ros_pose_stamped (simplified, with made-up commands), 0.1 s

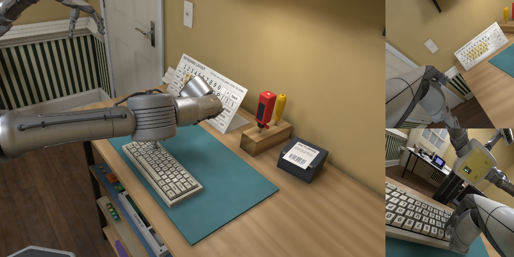R 580 -162 53, -20 6 -98, -94 27 21, 0, tips 22 47 87, 19 51 134, 6 47 81, -11 44 72. L 567 322 294, 0 0 -100, -100 0 0, 104, tips 9 10 133, 25 -112 135, 7 -113 135, -11 -113 131. Base. Camera 194 -836 675, 51 63 -58, 80 -60 5
right_pose: {position: {x: 0.5796, y: -0.1616, z: 0.0530}, orientation: {x: 0.597, y: -0.795, z: -0.084, w: 0.064}}
right_gripper: {position: 0.0000}
right_thumb: {thumb_x: 0.0225, thumb_y: 0.0475, thumb_z: 0.0867}
right_index: {index_x: 0.0188, index_y: 0.0510, index_z: 0.1343}
right_middle: {middle_x: 0.0063, middle_y: 0.0471, middle_z: 0.0807}
right_ring: {ring_x: -0.0107, ring_y: 0.0436, ring_z: 0.0716}
left_pose: {position: {x: 0.5666, y: 0.3219, z: 0.2942}, orientation: {x: 0.708, y: -0.707, z: 0.000, w: 0.001}}
left_gripper: {position: 0.1037}
left_thumb: {thumb_x: 0.0088, thumb_y: 0.0099, thumb_z: 0.1331}
left_index: {index_x: 0.0249, index_y: -0.1125, index_z: 0.1348}
left_middle: {middle_x: 0.0065, middle_y: -0.1126, middle_z: 0.1353}
left_ring: {ring_x: -0.0114, ring_y: -0.1132, ring_z: 0.1313}
base: {forward: 0.0000, left: 0.0000, turn_left: 0.000}

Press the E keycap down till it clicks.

right_pose: {position: {x: 0.5791, y: -0.1619, z: 0.0404}, orientation: {x: 0.598, y: -0.795, z: -0.084, w: 0.064}}
right_thumb: {thumb_x: 0.0228, thumb_y: 0.0480, thumb_z: 0.0867}
right_index: {index_x: 0.0186, index_y: 0.0518, index_z: 0.1354}
right_middle: {middle_x: 0.0063, middle_y: 0.0466, middle_z: 0.0811}
right_ring: {ring_x: -0.0107, ring_y: 0.0432, ring_z: 0.0716}
left_pose: {position: {x: 0.5664, y: 0.3220, z: 0.2941}, orientation: {x: 0.708, y: -0.707, z: 0.000, w: 0.002}}
